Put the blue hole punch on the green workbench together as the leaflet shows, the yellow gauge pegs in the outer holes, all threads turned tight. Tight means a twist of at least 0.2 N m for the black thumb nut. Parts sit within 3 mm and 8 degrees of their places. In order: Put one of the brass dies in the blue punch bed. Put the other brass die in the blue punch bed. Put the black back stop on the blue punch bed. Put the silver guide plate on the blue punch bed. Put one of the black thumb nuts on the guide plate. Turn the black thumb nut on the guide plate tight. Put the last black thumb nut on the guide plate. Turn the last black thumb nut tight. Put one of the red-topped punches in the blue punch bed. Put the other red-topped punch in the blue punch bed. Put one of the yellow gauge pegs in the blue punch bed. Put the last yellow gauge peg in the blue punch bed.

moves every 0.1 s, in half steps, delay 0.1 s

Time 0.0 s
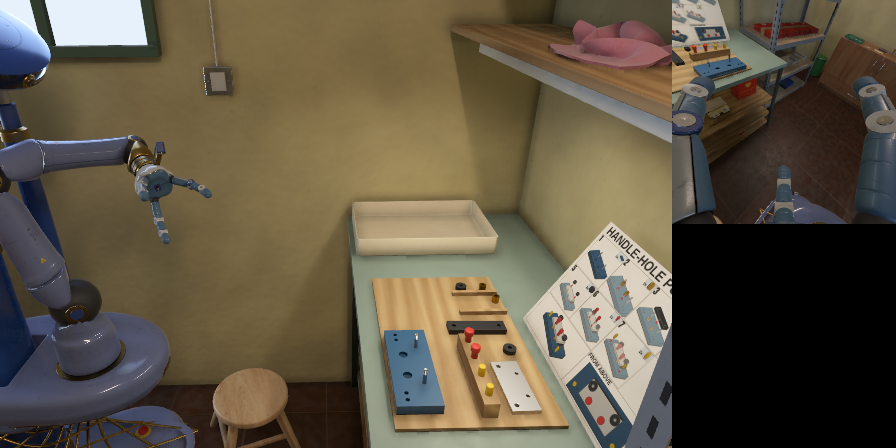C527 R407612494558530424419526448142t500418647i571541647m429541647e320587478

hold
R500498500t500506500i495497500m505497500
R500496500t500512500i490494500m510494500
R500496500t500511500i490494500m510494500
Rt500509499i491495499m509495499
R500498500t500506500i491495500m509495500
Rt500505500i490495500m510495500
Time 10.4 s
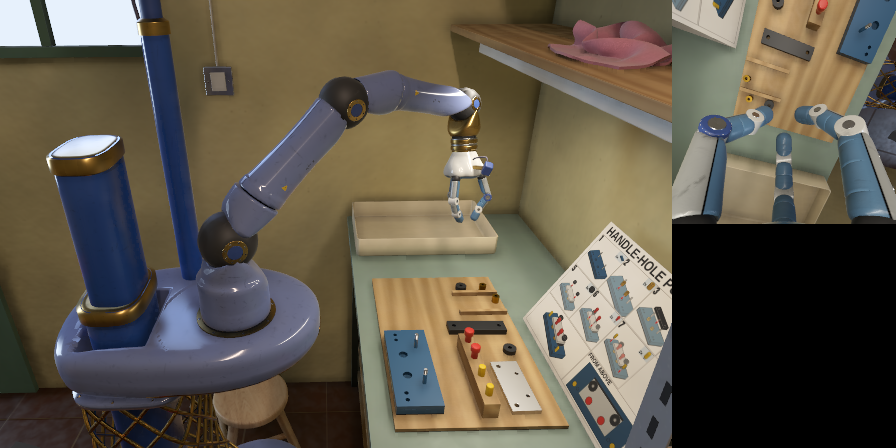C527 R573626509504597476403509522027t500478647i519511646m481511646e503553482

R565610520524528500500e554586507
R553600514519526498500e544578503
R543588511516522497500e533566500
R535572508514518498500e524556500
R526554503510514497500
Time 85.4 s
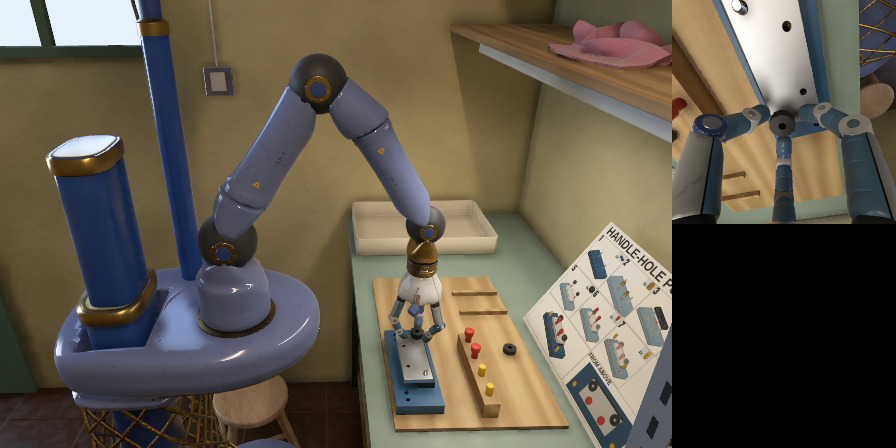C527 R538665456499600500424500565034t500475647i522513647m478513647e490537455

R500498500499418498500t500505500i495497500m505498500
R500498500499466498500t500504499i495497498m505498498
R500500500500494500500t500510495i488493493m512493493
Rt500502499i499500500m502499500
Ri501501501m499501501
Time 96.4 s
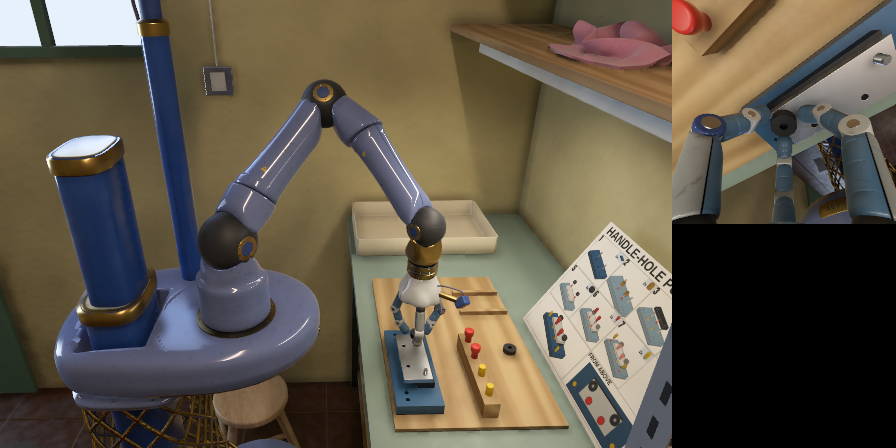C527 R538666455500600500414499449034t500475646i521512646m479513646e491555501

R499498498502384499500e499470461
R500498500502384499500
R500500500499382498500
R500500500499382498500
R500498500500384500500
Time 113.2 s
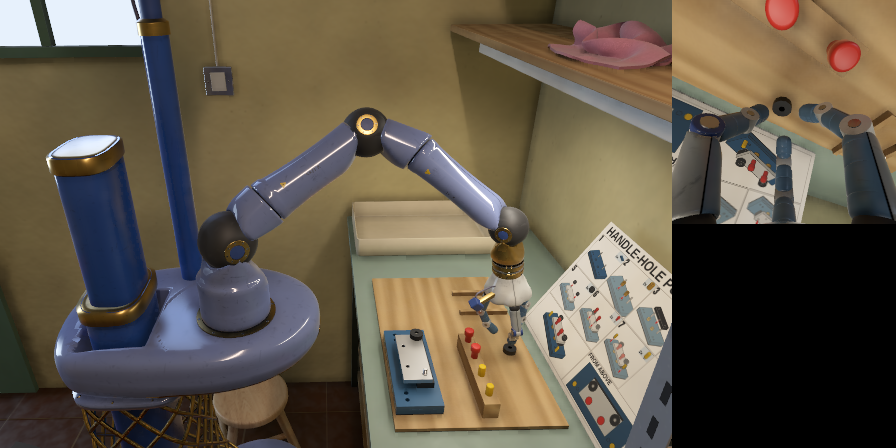C527 R587667456511599500491501600037t500474646i523513647m477513647e511566484

R512532501500472518500
R504516500
R501502502500498500500
hold
hold
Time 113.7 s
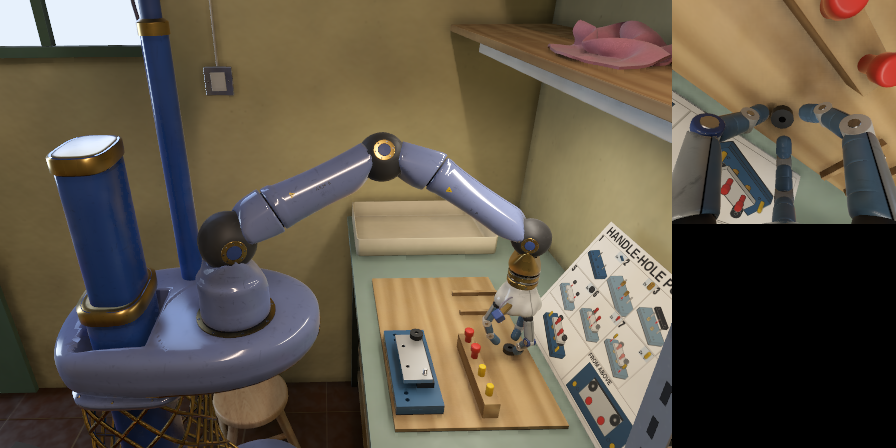C527 R589672456499600500472500596037t500474646i523513647m477513647e519577479

hold
R504520503
R506536504502502499500t500502500i497499500m503498500
R505526502t500504500i496498500m505497500
R500508500t500504500i496498500
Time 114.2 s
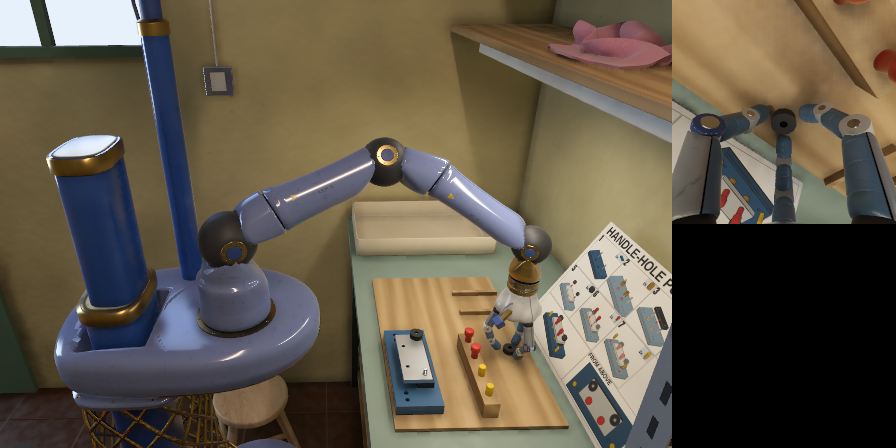C527 R590677457500600500473500596034t500475646i522513647m479512647e520579479

Rt500504500i496497500m505497500
Rt500504500i496497500m505497500
Rt500504501i496497500m505497500
Rt500501500i498499499m502499499
Rt500508496i489494494m512493493
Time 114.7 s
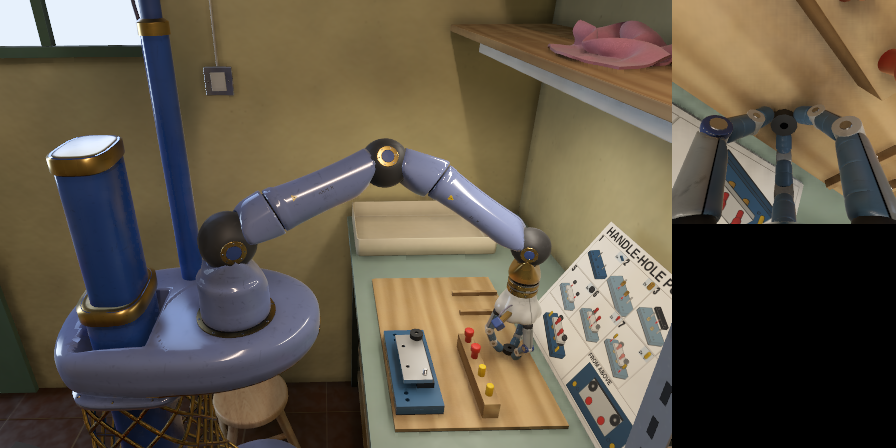C527 R590677457500600500473500596024t500479647i518510647m484509648e521579479

Rt500516491i479488487m522488486
Rt500521488i474485482m527485481
Rt500519490m526486483
hold
Rt500513494i481489489m519490489
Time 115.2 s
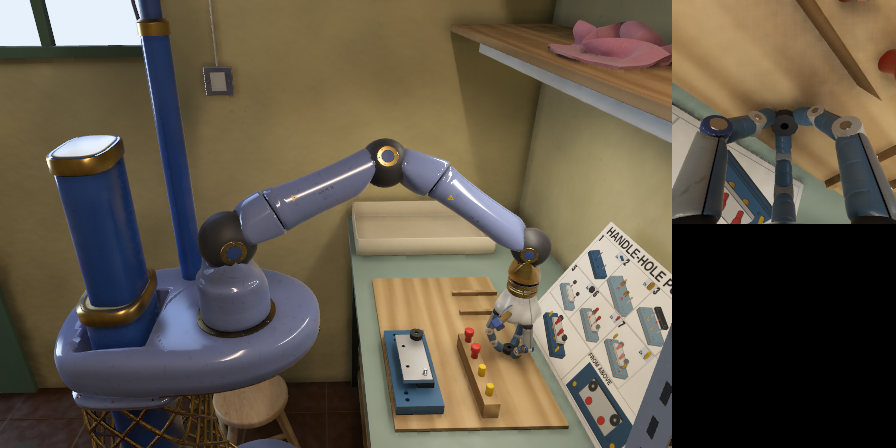C527 R590677457500600500473500596020t500482645i516509646m485508646e521579479

Rt500512494m518491489
hold
R499494498m518491490
R491470495500496500500
R477444489498490501500
R449430473498478501500e462430505
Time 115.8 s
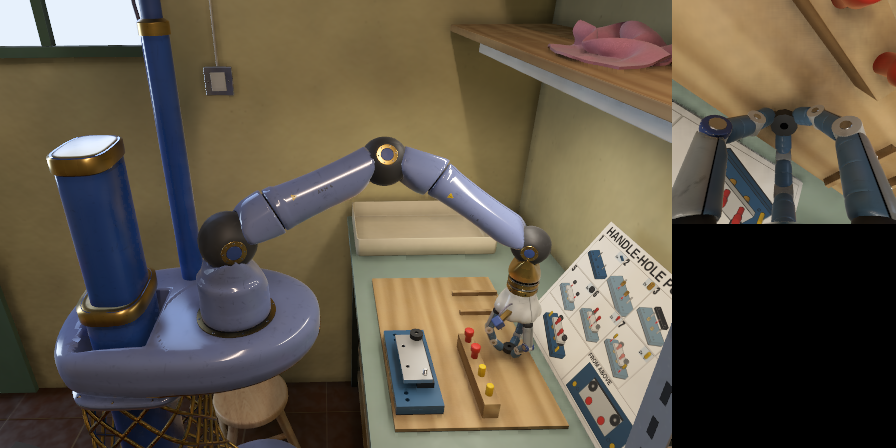C527 R590675456500600500472500596021t500481646i517509646m485508646e520577479

R422430457498464501500t500514493i480489488m520491489e448412498
R405438450500458500500t500516492i478488486m522489487e441406488
R398450444499454503500t500518491i475486484m524488485e439410474
R393462443497452504500t500519490i474485483m525487483e437410446
R389474440497450504500e431414420
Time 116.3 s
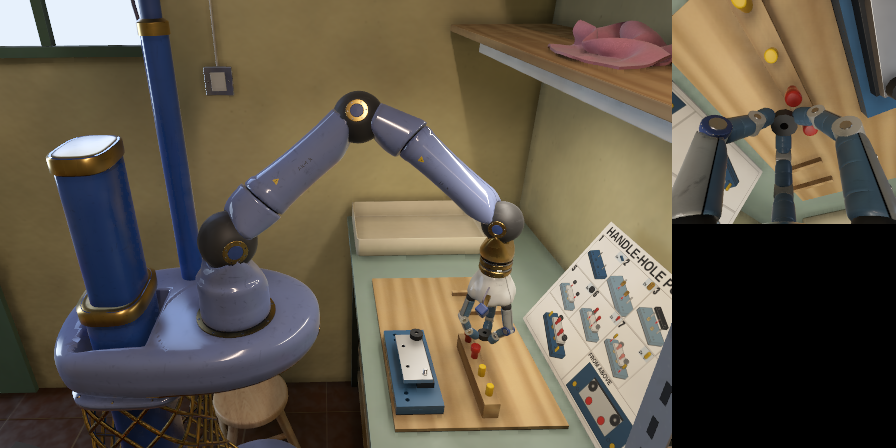C527 R571659447501600500447501585020t500481646i516509646m485508646e506554476

R392488441499452503500e435430411
R398506444500454504500e443448410
R424526457500464504500e466472419
R454538473499478503500e490494436
R479528488e502502462
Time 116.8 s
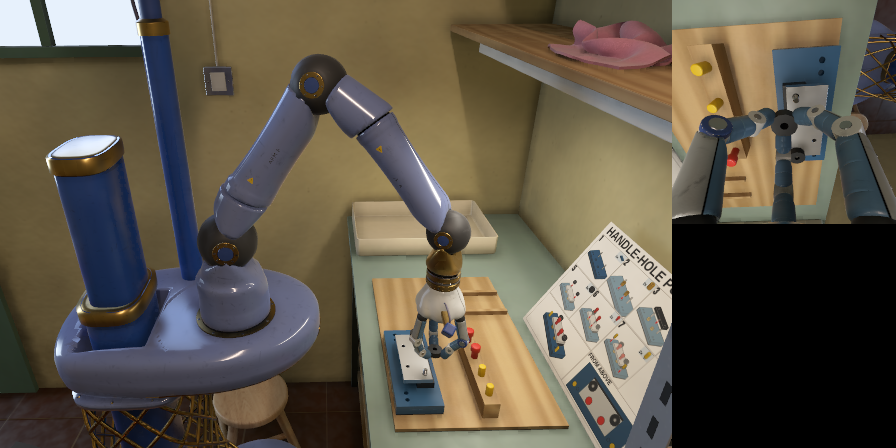C527 R541658431499600499414500552020t500481645i516509646m485508646e490537454

R492510497m525488484e500500482
R498502501500500500500t500517492i476487485m523490486
Rt500513494i481489489m518493490
hold
hold
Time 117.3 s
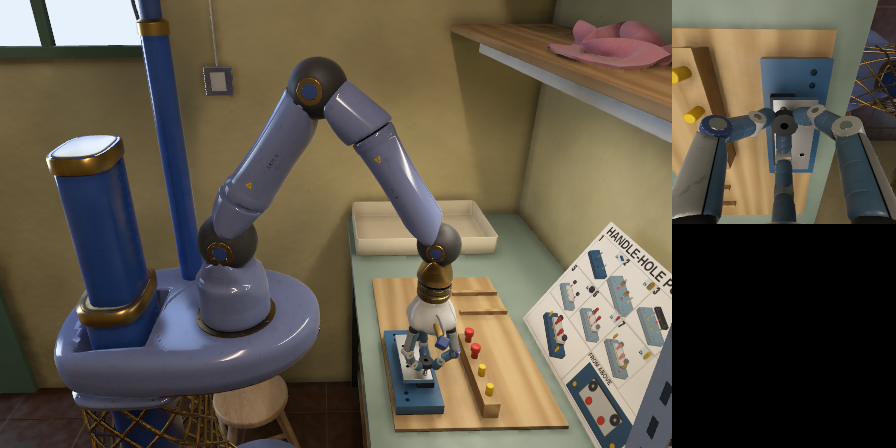C527 R539662430498600499412499548020t500481645i517509646m485508646e490537448

R501504502m518492490
R501510502498498501500
R501512502e509506491
R501510502500500500500e507504486
R500510500e505504487
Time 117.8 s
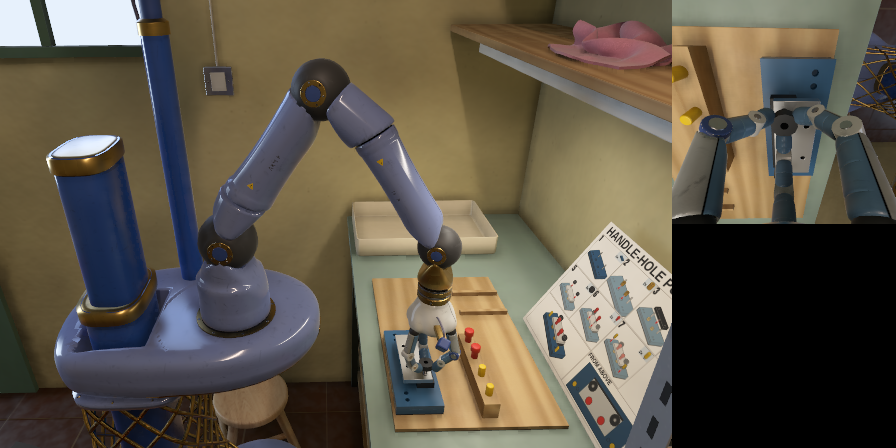C527 R539663430498600498412499547021t500481646i517509646m485508646e491538448

R500510500e504506489
R500506500
hold
hold
R502500499500550500500i480490489e503502501
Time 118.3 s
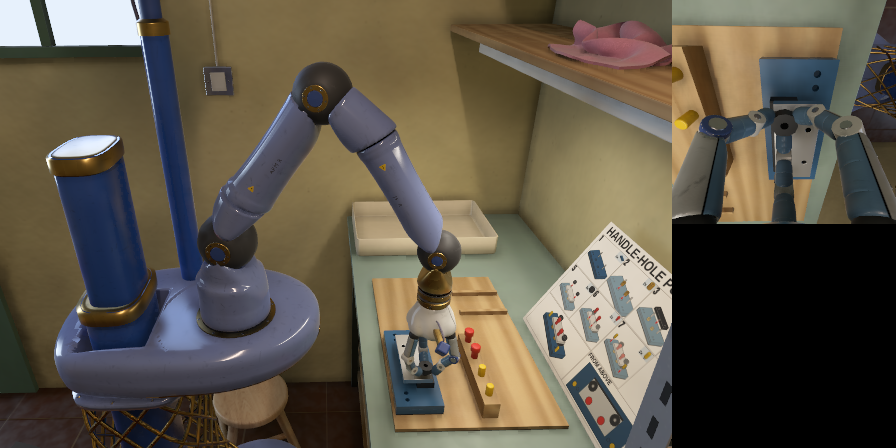C527 R539665430498600498412499548021t500481646i517509646m486508646e492539446

R502502499499600498500
R502502499497616499500i479489488m519491490
R500502500497616499500t500516492i476487485m521489487
R499502498499618498500t500518490i474486483m523488485
R499502498499618498500t500519490i473486482m524488484
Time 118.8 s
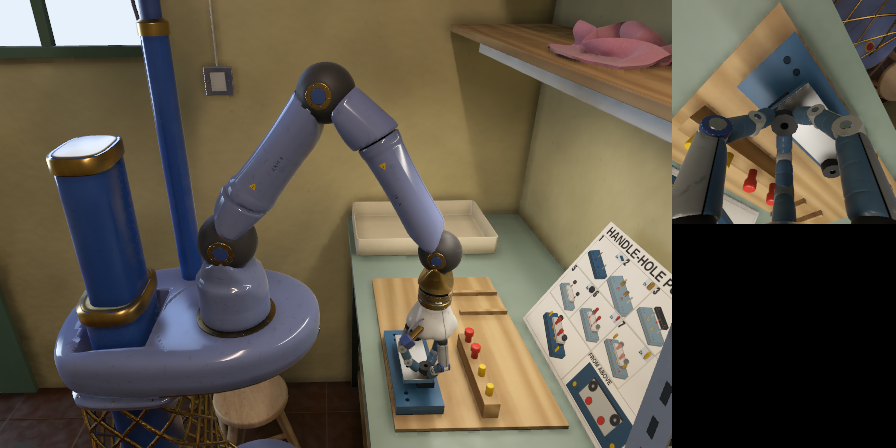C527 R539665430498600498474501597020t500481646i517509646m486509646e493539450

R499502498498618501500
R500502500498618501500e513510540
R497502499497616499500
R497502499497616499500
R498502501497618499500
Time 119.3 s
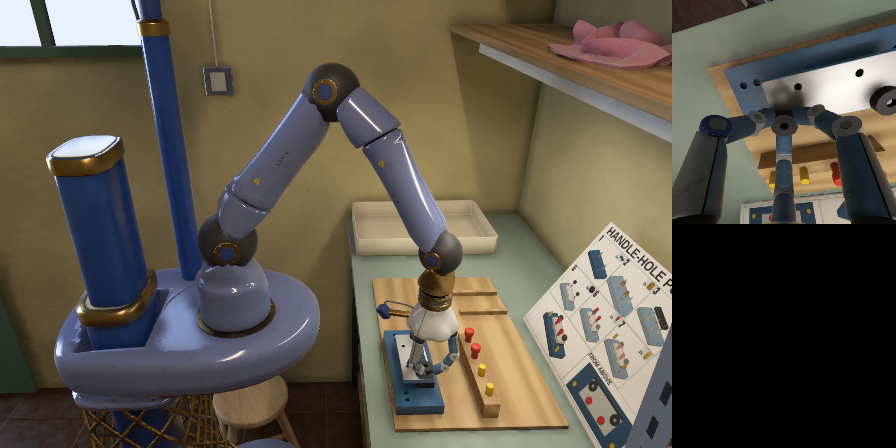C527 R539665429498600499575502566020t500482645i517509646m486508646e496541458

R498502501497618499500e512514543
R498502501497618499500
R498502501497616499500
R496502502499616498500e512522543
R496502502499618498500
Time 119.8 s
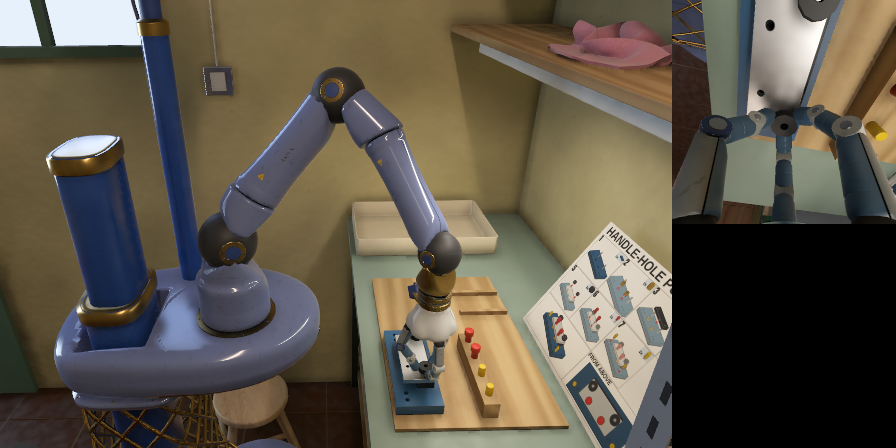C527 R539665429498600498592501461020t500482645i516509646m486508646e498544469

R497502504498618501500
R497502504498618501500
R499504503497618499500e513532547
R499504503497616499500
R499502503498616501500
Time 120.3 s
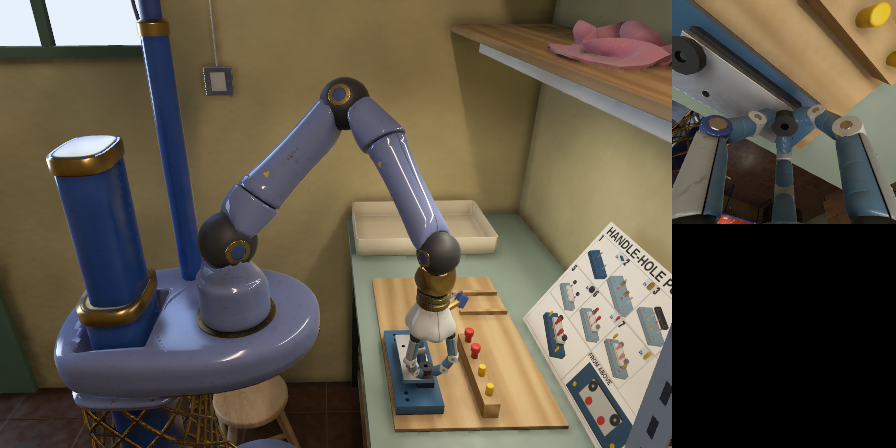C527 R538665429498600499505499400020t500482645i517509646m486508646e501551480

R499504503498618501500
R499504503497618499500e512540543
R499504503497618499500
R499504503498618501500
R498504501498616501500t501514493i479489488m519491490e511542532
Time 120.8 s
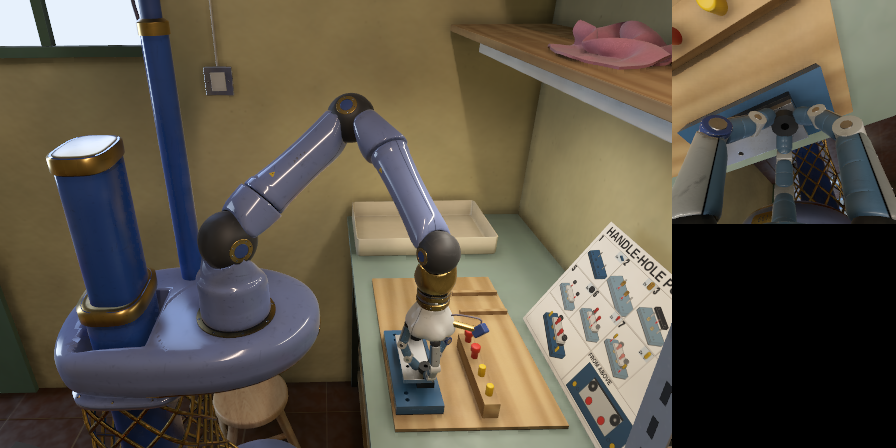C527 R539665430498600498413498451020t500482645i517509646m486509646e504561491

R498504501497618499500t500505498i492496497m507497497
R498504501497610499500t500499500i500501500m500501500
R498504501500568500500i501501500m499501500
R498504501501524502500t500499500i501502500m499501500
Rt500499500i501502500m498501500
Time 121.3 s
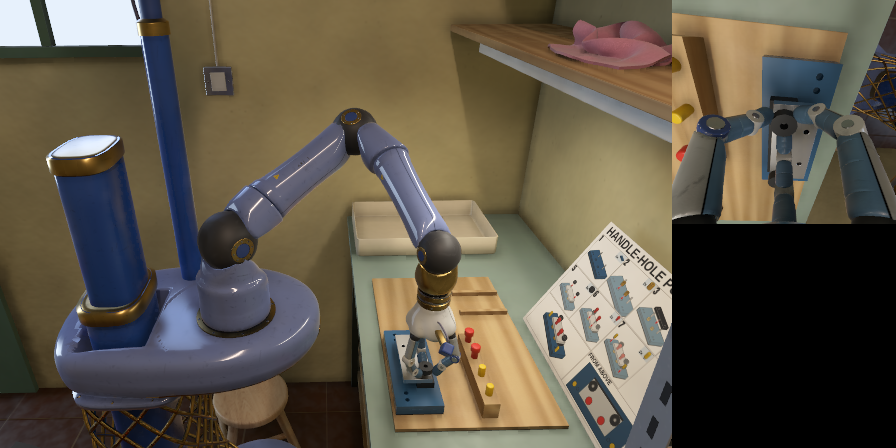C527 R539665430498600498410499543024t500479646i519509646m485509646e506569497

Rt500497500i503502500m496502500
Rm497502500
Rt500500499i500500499m499500500
Rt500496500i502502500m495503500
hold
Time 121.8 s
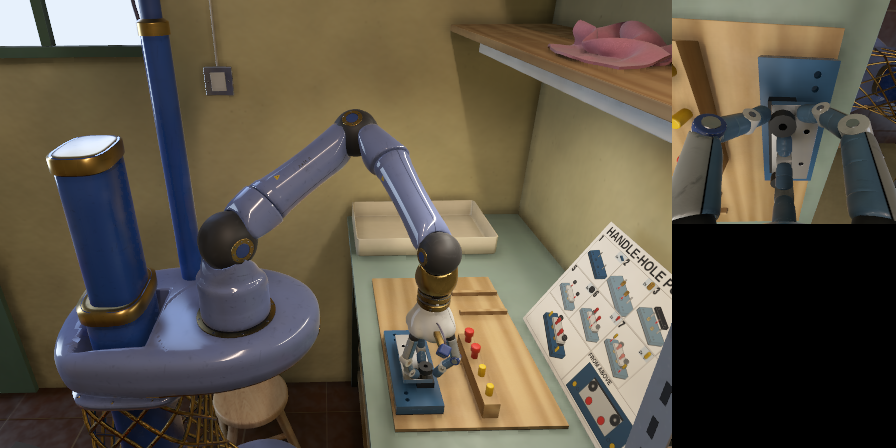C527 R539666430498600499411498545030t500476645i521511646m481511646e507569497

Rt500496501i503502501m495503501
Rt500499501
hold
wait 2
R500500500500450500500t500501500i499500500m501499500e497490495
R499500498502400499500t500505499i493497498m507496498
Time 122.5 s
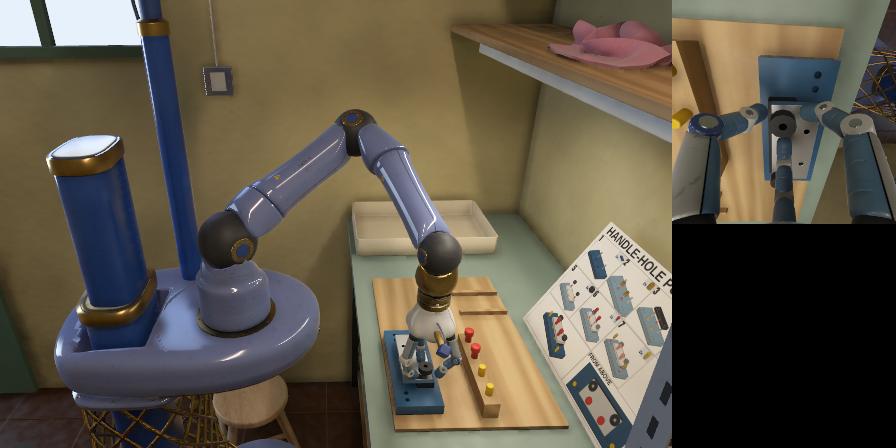C527 R539666430498600499411498545039t500472647i524513647m476514647e507569497

R497498499503384501500t500502500i498499500m502499500e491466477
R497498499503384501500t500505499i494496498m506496498
R500498500503382501500t500499501i502501501m498501501
R499498498503382501500e490464469
R500498500503382501500m497502501
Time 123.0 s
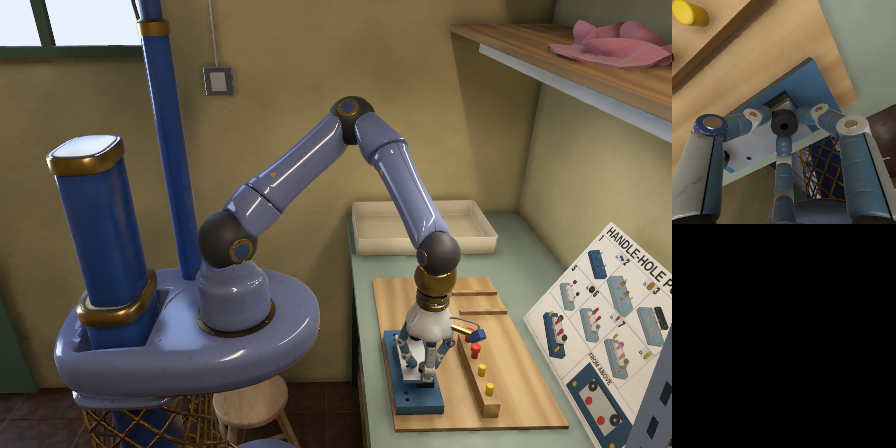C527 R538666430498600499410497456029t500477646i519511646m481511646e504560490

R500498500503384501500t500499500
R499498498503384501500
R499498498503384501500e489470463
R501498497503382501500
R501498497503382501500
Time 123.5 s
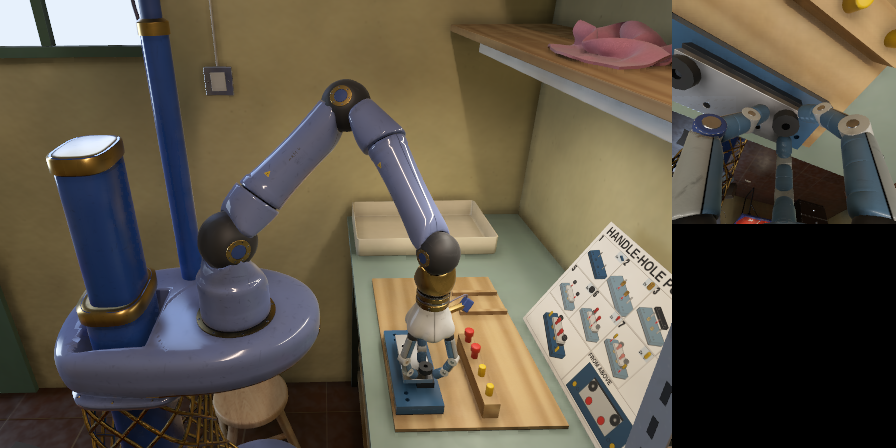C527 R538665430498600499501499400035t500474647i522513647m478513647e501551480

R502498499503384501500
R502498499503384501500e489480463
R502498499503384501500
R502498499501384502500
R502498499501382502500
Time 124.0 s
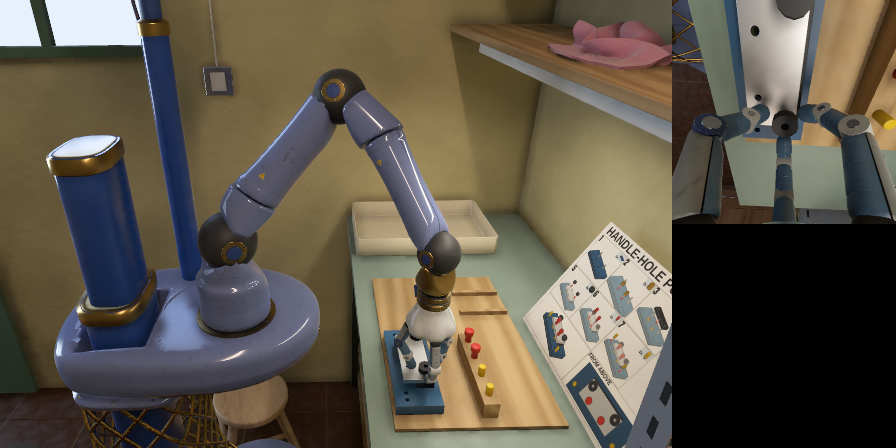C527 R539665429498600499594502467035t500474647i522513647m478513647e498545469

R503498501503382501500
R503498501503384501500e493488466
R500498500503384501500
R501500502501384502500
R500498500501384502500
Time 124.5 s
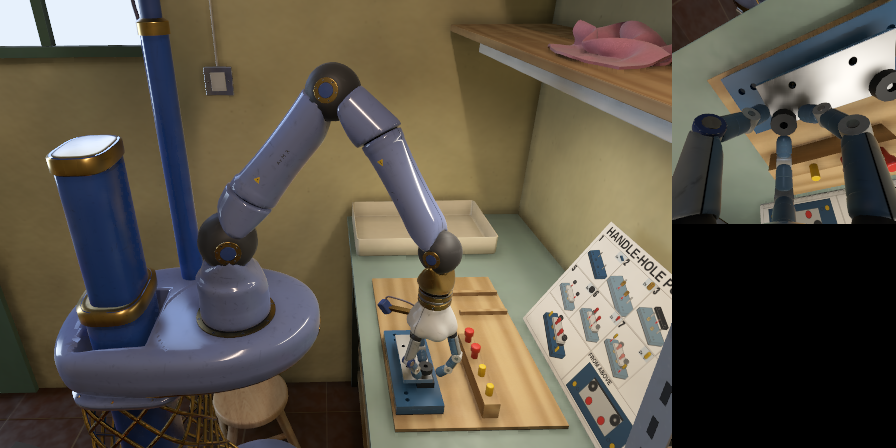C527 R539665430498600499571502570035t500474647i522513647m478513647e495541458

R501498502503384501500
R499498503503384501500e492496473
R498498501503382501500
R498498501501382502500t500503500i497498500m503498500
R500500500501384502500t500506500i495497500m505497500
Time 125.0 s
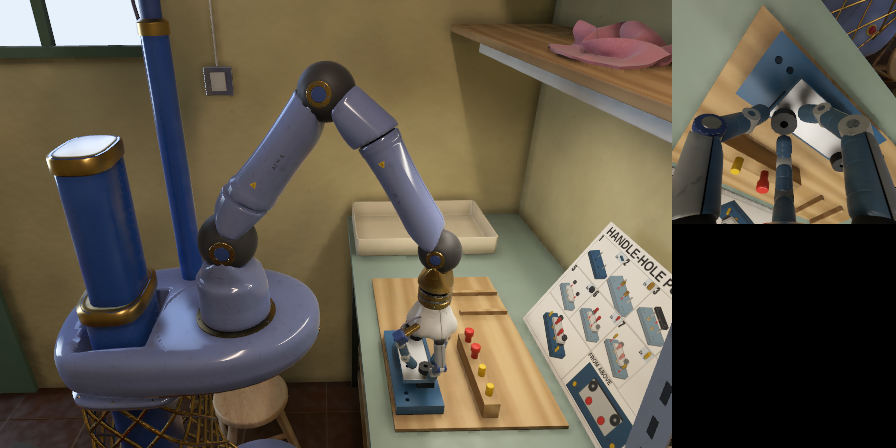C527 R539665430498600499468501595035t500474647i522513647m478513647e493539450

R498500501503392501500
R500498500503434501500t500504499i495497498m505497498e492498470
R500498500500478500500t500510495i488492493m512493493
R500500500500496500500t500511495i487492493m512493493
Rt500507496i491494495m508496496
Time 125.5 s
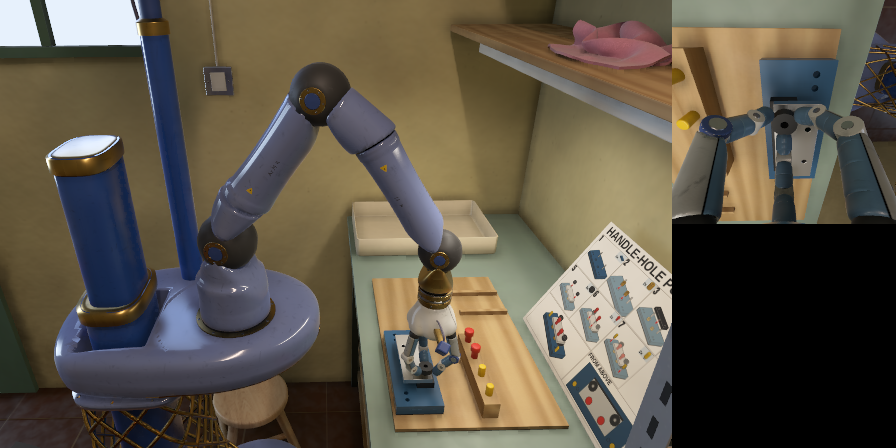C527 R539665430498600498412499548023t500480646i517510646m484509646e491538443

Rt500509496i488493494m510495495
Rt500510495i487492493m511494494
Rt500511495i485491492m513493493
Rt500512495
R499496503m514492493
hold
Rt500513494i484490491m514492492
Rt500514493i482490490m515492491
Rt500515492i481489489m516491490
R500498500500528500500e498500496
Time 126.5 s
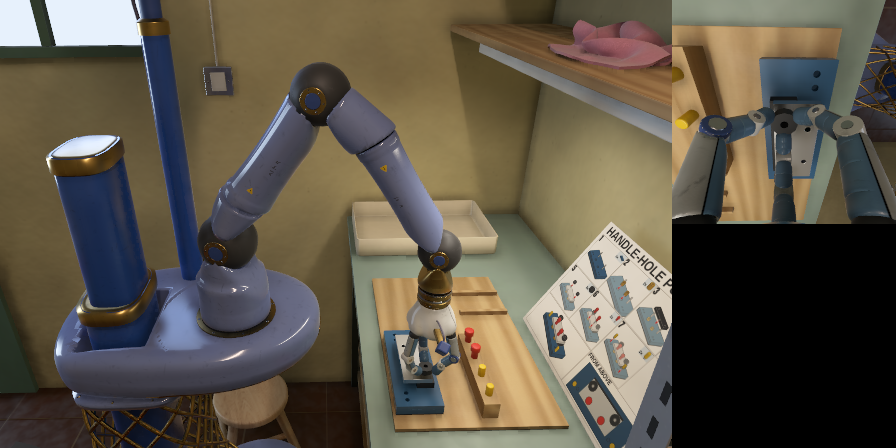C527 R539665430498600499412499547021t500481646i517509646m485508645e491538443

R500498500499574498500
R500498500497606499500t500516492i480489488m517491490
R500498500497616499500i479488487m518490489
R499498498499618498500t500517492
R497500499499618498500
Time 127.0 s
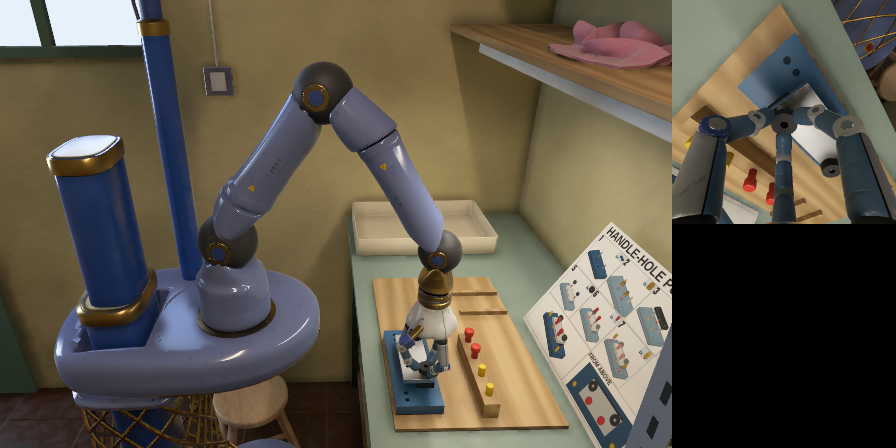C527 R539665430498600499474501597021t500481646i517509646m485508645e492539446

R497500499497618499500
R497498499498616501500
R497500499498616501500
R497500499497618499500e510508540
R497498499497618499500
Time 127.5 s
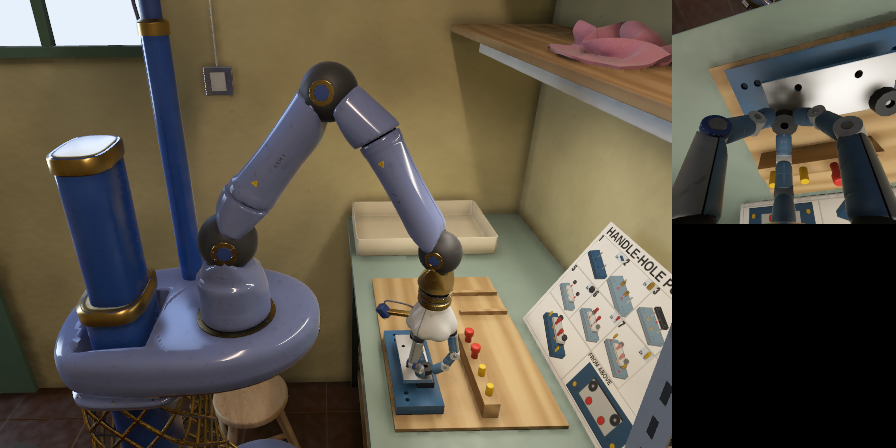C527 R539665429498600499575503566021t500481646i516510645m485508645e494540453

R497500499497616499500
R497500499497616499500t500515492i481488488
R497500499497618499500
R497500499497618499500e511514541
R496500500497616499500
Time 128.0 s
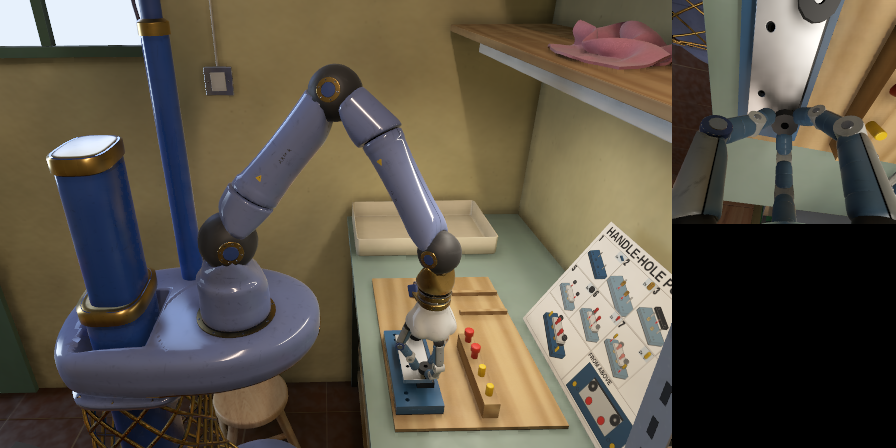C527 R539665429498600499592501461021t500481645i517510645m485509645e496542463

R496500502497616499500i479488488m518489489
R496500500497618499500e512522543
R496500500497618499500
R496500502497616499500
R496500502498616501500e513530545
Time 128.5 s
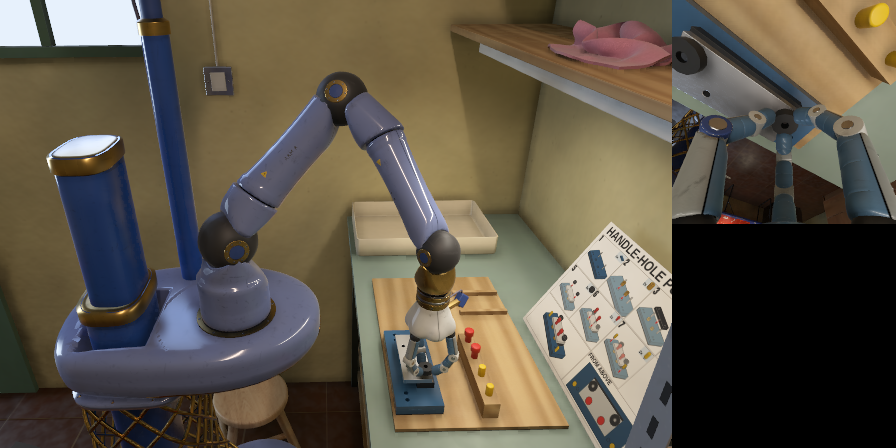C527 R538665430498600498505499400021t500482645i517510646m485508645e499547475

R496500502498616501500
R498500501497618499500
R498502501497618499500e514536542
R498502501497616499500t500516492i478488487
R498502501498616501500
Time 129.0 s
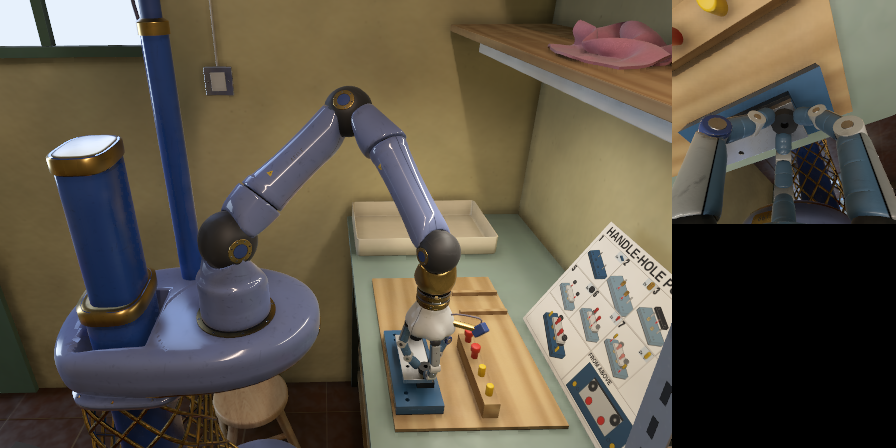C527 R539665430498600499419498442021t500481645i517510646m485508645e503556486

R498502501498618501500t500509496i488493494m510495495e512542534
R498502501498618501500t500501500i500499500m501500500
R498502501498590501500t500499500i501500500m499501500
R497502499498544501500t500499500i501501500
R497502499t500499500i501502500m498501500
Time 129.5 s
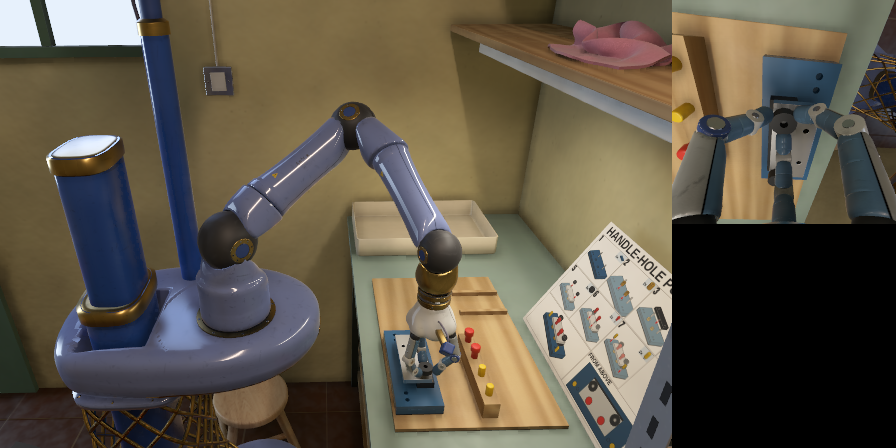C527 R539665430498600499408499540024t500479646i519509646m484509645e505565494

Rt500498500i501502500m498501500
Rt500498499i502502500m497502500
Rt500498499m498501500
hold
Rt500497500i503502500m496502500
Rt500497501m495503501
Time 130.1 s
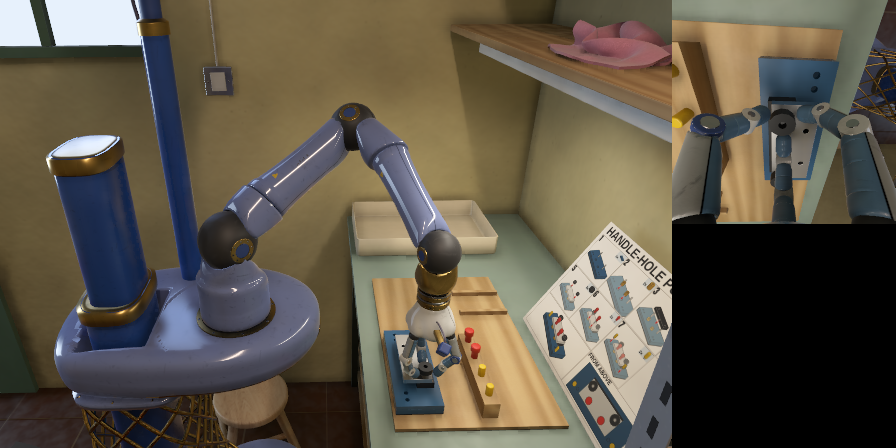C527 R539665430498600498411499545031t500475645i521512646m481510645e506566495

Ri503502500
Rm497502501
hold
Rt500499500
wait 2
R500500500502450499500t500503500i498499500m502499500e497488490
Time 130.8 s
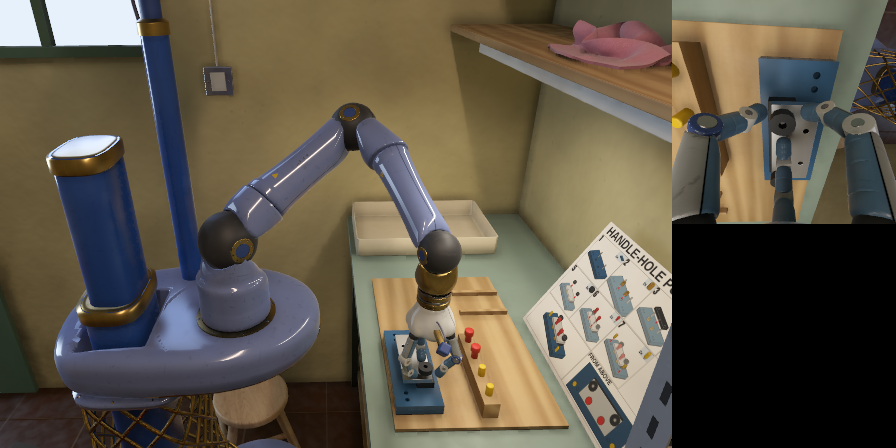C527 R539665430498600498411499545040t500472646i525514646m476513646e506566495

R498500501503400501500t500506498i492496497m508496497
R498498501503384501500t500501500i499500500m501500500
R499498498503384501500t500505499i494497498m506497498
R499498498503384501500t500513495i485491493m515491493e489466468
R499498498503382501500t500501500i499499500m501499500
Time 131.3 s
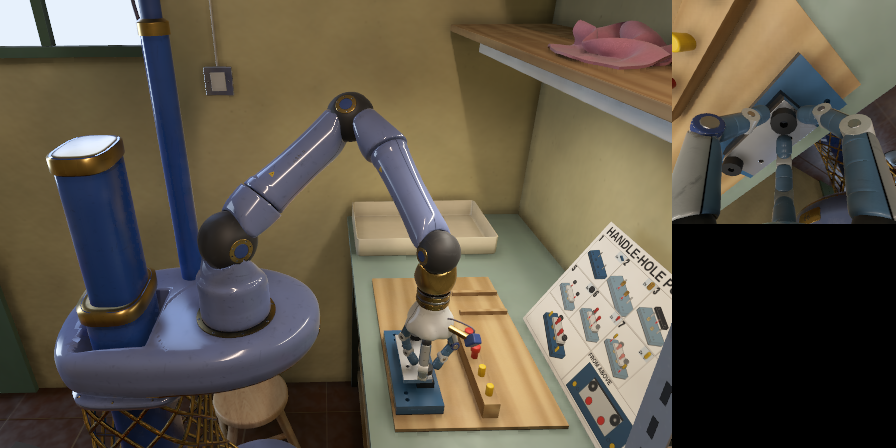C527 R538665430498600499406497466032t500475646i520512645m480512645e504558488

R498498501503382501500t500495502i505502503m493504503
R498498501503382501500t500494503i507502503m492505504
R499500498503382501500i506502502e491472462
R501500497503384501500t500499500i503501501m499501501
R502498499503384501500i499500500
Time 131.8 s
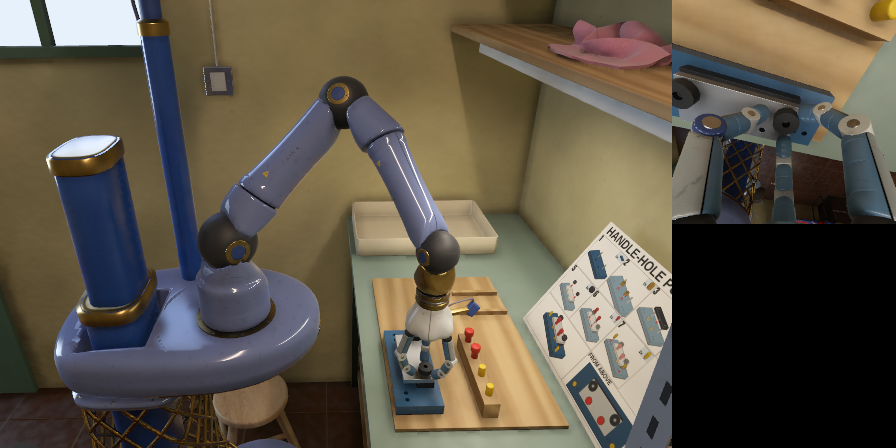C527 R538665430498600498490498401036t500474647i523513647m478513647e500549478

R502498499503384501500
R501498497503384501500
R501500497503384501500
R502500499503382501500e491486467
R503498501503382501500
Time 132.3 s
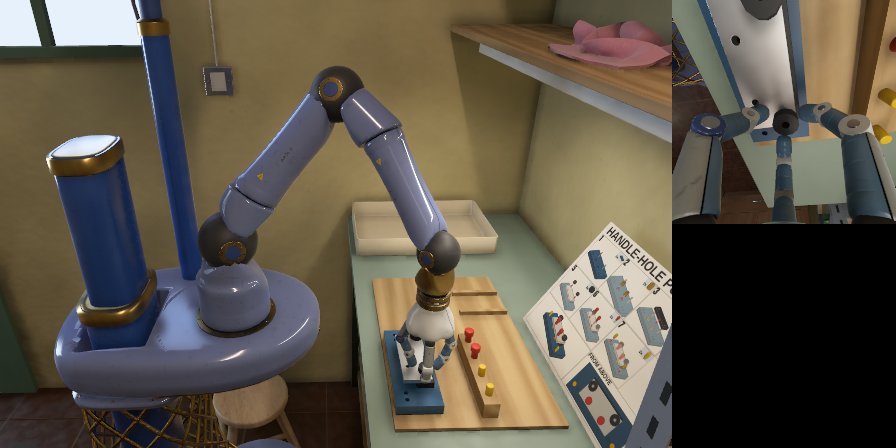C527 R538665429498600499578501438036t500474647i522513647m478513647e497543466

R501498502501384502500
R500500500501384502500
R500500500503384501500
R503498501503384501500
R500498500501384502500
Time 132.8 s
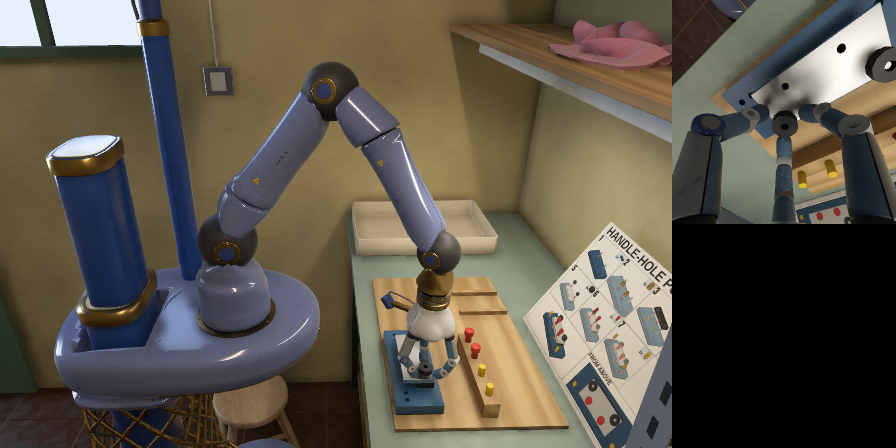C527 R539665430498600498585502553036t500474647i522513647m478513647e495540456

R501500502501384502500e494496474
R501500502503382501500
R498500501503382501500
R498500501501384502500
R499500503501384502500t500503500i497498500m503498500
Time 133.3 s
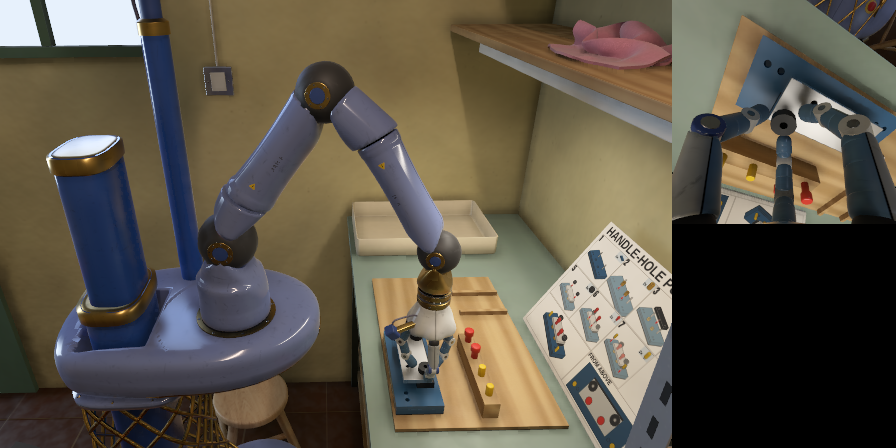C527 R539665430498600498489501599036t500474647i522513647m478513647e492539448

R498498501503384501500t500505500i495497500m505497500
R497498499503392501500t500505500i495497500
R500500500501432502500t500501500i498499499m502499499
Rt500506498i492495496m509495496
Rt500511495i486492492m515491492
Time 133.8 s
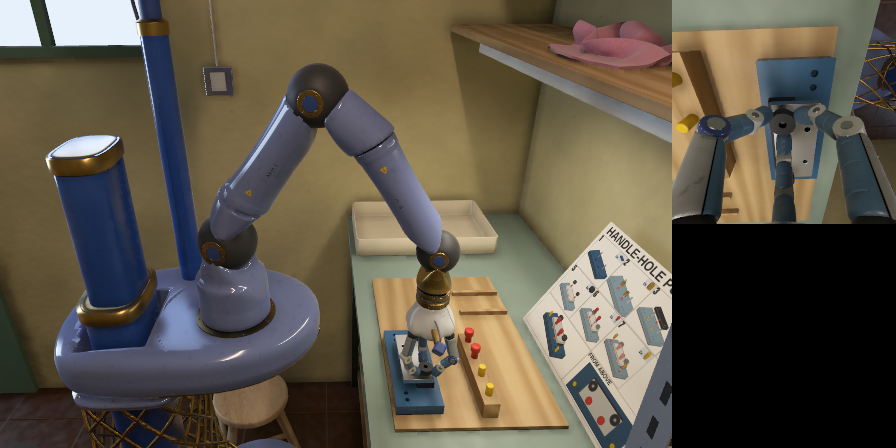C527 R538665430498600498413499549026t500478647i518510647m482510647e490538440

Rm513493494
R500498500500508500500i488493494m511493494
R500498500499550498500
R500500500499594498500
R500500500499614498500t500510496i487492494m512492494
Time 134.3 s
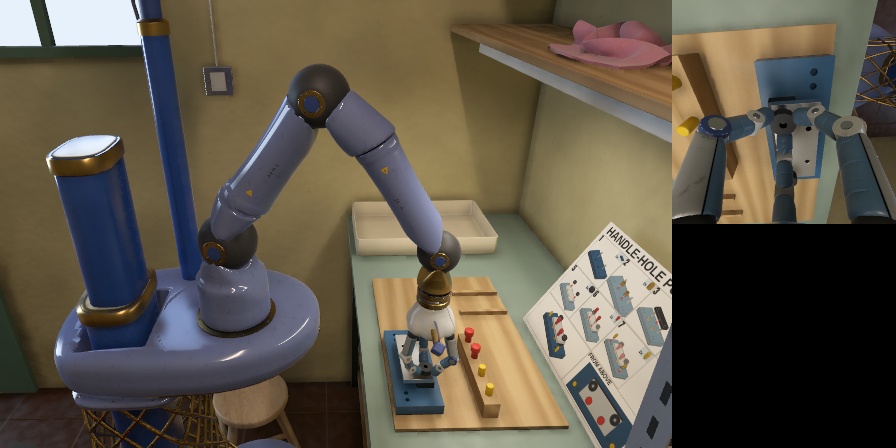C527 R538665430498600498421499561021t500480646i516509646m485509646e491539441

R501500497497616499500t500512495i485492492m513491492
R499500498497616499500t500513494i484490491m515490491e511502537
R499500498499618498500t500513494i483490491
R499500498499618498500i484490491
R498500496498618501500t500512494i485490491
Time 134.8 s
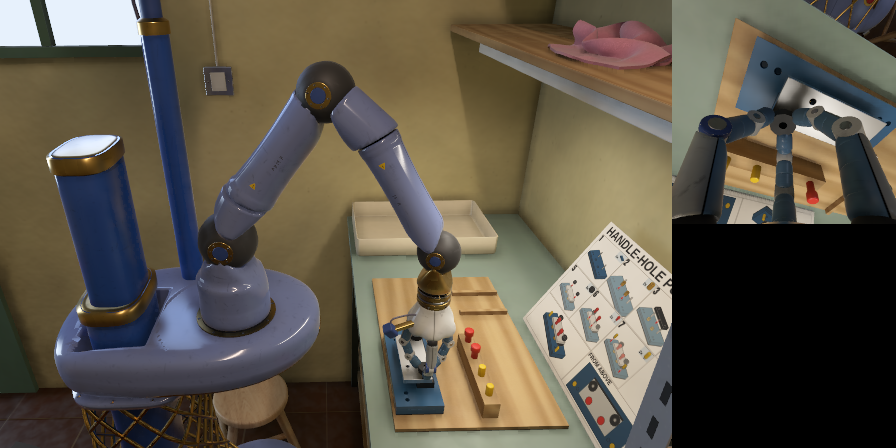C527 R539665430498600499518502598021t500480646i515509645m485509646e493539449

R498500496498616501500
R496500497497616499500e507508539
R495500498497618499500
R495500498497618499500
R495500498498616501500i484489490m515488490
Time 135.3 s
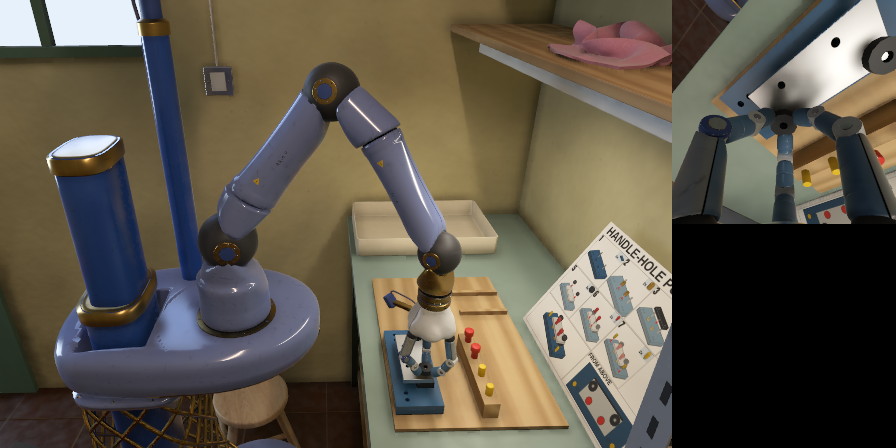C527 R539665430498600499596502526021t500481645i516510646m486510646e495541458

R496500500498616501500
R494500501497618499500e509514542
R494500501497618499500t500513494i482489490m516487490
R495500503497616499500t500514494i481488489m516487489
R495500503498616501500
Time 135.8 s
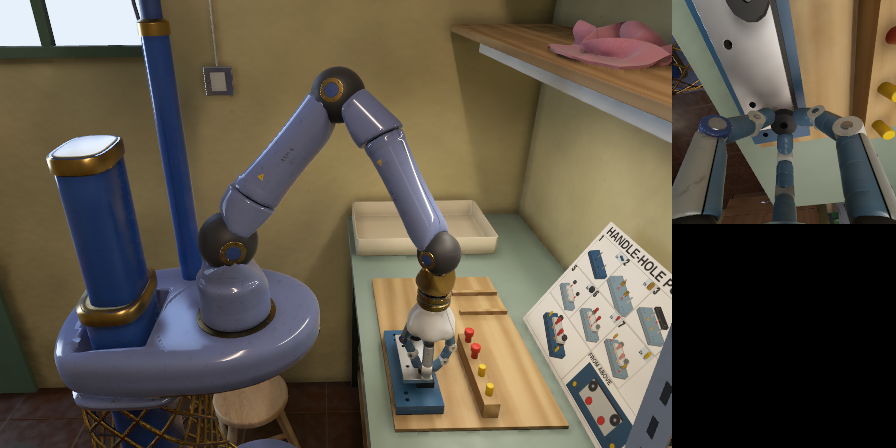C527 R539665429498600498574500433021t500481645i516510645m486510645e498544468

R495500503498618501500e513526547
R495500503497618499500i482489490
R495500504497616499500t500513493m515487490
R497500504498616501500t500513494i483490491m514488491e513532545
R497500504498616501500
